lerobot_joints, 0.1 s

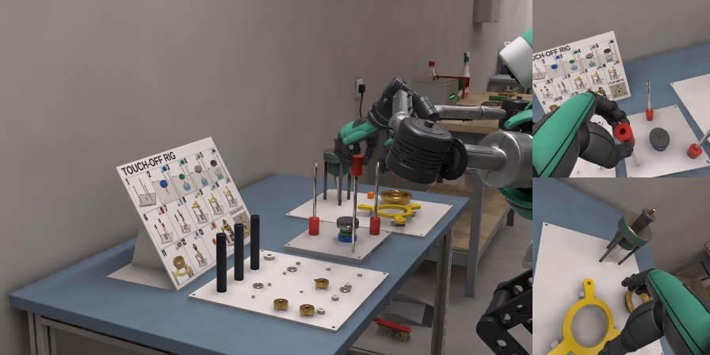R joints 91 67 -79 125 -127 96 -92, 487 -263 137, 0 0 -100, 83 -56 0, 96, tips 15 -12 123, 21 106 124, 4 106 125, -13 107 122, -28 104 102. L joints 112 59 -84 129 71 -73 93, 472 87 244, 8 -39 -92, -98 -18 -1, 20, tips 15 -30 124, 24 -64 125, 6 -65 125, -10 -42 56, -22 -42 51. Torso joints 225. Base. Camera -87 1592 587, 46 -86 -24, -88 -47 1
{"right_j1.pos": 91.4, "right_j2.pos": 66.6, "right_j3.pos": -79.1, "right_j4.pos": 124.9, "right_j5.pos": -126.9, "right_j6.pos": 95.5, "right_j7.pos": -91.9, "right_grip.pos": 100, "right_thumb_x.pos": 15.0, "right_thumb_y.pos": -12.0, "right_thumb_z.pos": 123.1, "right_index_x.pos": 21.1, "right_index_y.pos": 105.7, "right_index_z.pos": 124.2, "right_middle_x.pos": 4.0, "right_middle_y.pos": 106.3, "right_middle_z.pos": 125.3, "right_ring_x.pos": -12.5, "right_ring_y.pos": 106.7, "right_ring_z.pos": 121.6, "right_little_x.pos": -28.1, "right_little_y.pos": 104.4, "right_little_z.pos": 102.2, "left_j1.pos": 111.9, "left_j2.pos": 59.0, "left_j3.pos": -84.4, "left_j4.pos": 129.2, "left_j5.pos": 70.6, "left_j6.pos": -73.3, "left_j7.pos": 92.5, "left_grip.pos": 21, "left_thumb_x.pos": 14.7, "left_thumb_y.pos": -29.6, "left_thumb_z.pos": 124.3, "left_index_x.pos": 24.0, "left_index_y.pos": -64.3, "left_index_z.pos": 125.3, "left_middle_x.pos": 5.6, "left_middle_y.pos": -64.9, "left_middle_z.pos": 125.0, "left_ring_x.pos": -10.4, "left_ring_y.pos": -42.1, "left_ring_z.pos": 56.2, "left_little_x.pos": -21.9, "left_little_y.pos": -41.8, "left_little_z.pos": 50.8, "t1.pos": 225.2, "forward.pos": 0.0, "left.pos": 0.0, "turn_left.pos": 0.0}

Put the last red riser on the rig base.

{"right_j1.pos": 91.4, "right_j2.pos": 66.6, "right_j3.pos": -79.1, "right_j4.pos": 124.9, "right_j5.pos": -126.9, "right_j6.pos": 95.5, "right_j7.pos": -91.9, "right_grip.pos": 100, "right_thumb_x.pos": 14.9, "right_thumb_y.pos": -12.0, "right_thumb_z.pos": 123.1, "right_index_x.pos": 21.1, "right_index_y.pos": 105.6, "right_index_z.pos": 124.3, "right_middle_x.pos": 3.9, "right_middle_y.pos": 106.3, "right_middle_z.pos": 125.3, "right_ring_x.pos": -12.6, "right_ring_y.pos": 106.7, "right_ring_z.pos": 121.6, "right_little_x.pos": -28.2, "right_little_y.pos": 104.3, "right_little_z.pos": 102.2, "left_j1.pos": 111.3, "left_j2.pos": 59.0, "left_j3.pos": -84.7, "left_j4.pos": 129.4, "left_j5.pos": 69.7, "left_j6.pos": -73.0, "left_j7.pos": 92.9, "left_grip.pos": 5, "left_thumb_x.pos": 17.0, "left_thumb_y.pos": -52.2, "left_thumb_z.pos": 117.0, "left_index_x.pos": 22.0, "left_index_y.pos": -52.1, "left_index_z.pos": 121.5, "left_middle_x.pos": 6.0, "left_middle_y.pos": -53.5, "left_middle_z.pos": 120.2, "left_ring_x.pos": -10.6, "left_ring_y.pos": -42.4, "left_ring_z.pos": 56.1, "left_little_x.pos": -21.1, "left_little_y.pos": -41.0, "left_little_z.pos": 51.2, "t1.pos": 225.2, "forward.pos": 0.0, "left.pos": 0.0, "turn_left.pos": 0.0}
